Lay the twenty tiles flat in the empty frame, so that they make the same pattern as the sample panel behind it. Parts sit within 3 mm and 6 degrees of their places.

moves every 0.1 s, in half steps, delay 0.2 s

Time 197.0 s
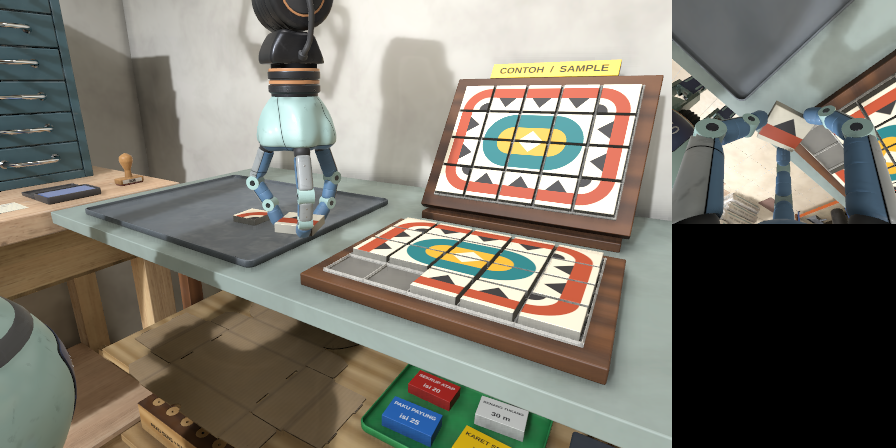C518 R491542372498600501595502470048t500471645i530517646m470516646e442411349

R580512439498530496500
R565512448498526499500
R550512460500520500500
R535510474498512499500
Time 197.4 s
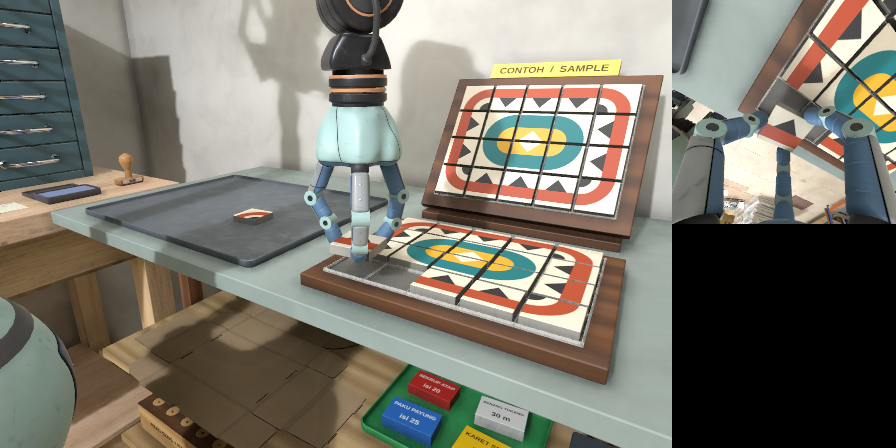C518 R508545359499600501586501449048t500472645i530517646m470516646e453415346

R521506485498506499500i470488487m531489487
R509504494
R504502498501502498500
hold
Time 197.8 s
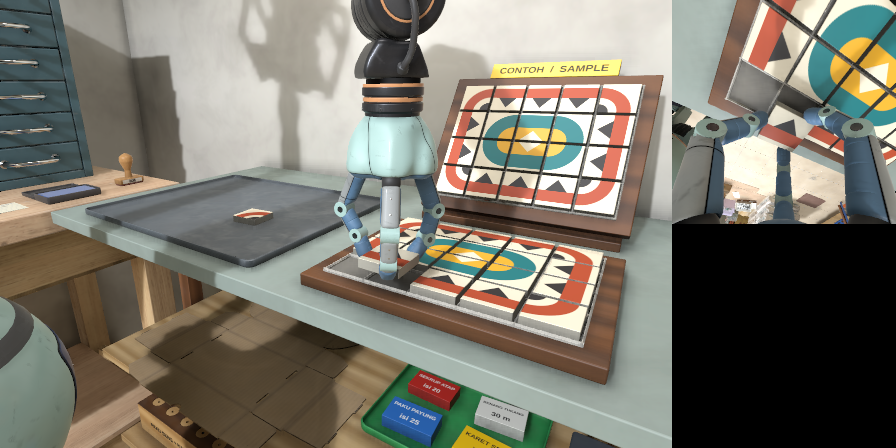C518 R515547354499600500581501442048t500472645i530517646m470517646e459418344

hold
hold
R499506502498500499500
R499512502
